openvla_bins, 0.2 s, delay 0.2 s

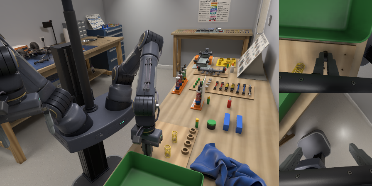R -321 125 542, 8 89 46, -91 25 -32, 110. L 33 243 736, 7 89 45, -89 -15 43, 7. Base. Camera 589, -7 -89 -45

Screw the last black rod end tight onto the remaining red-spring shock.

128 128 128 128 128 128 255 127 115 122 128 128 128 0 128 128 128
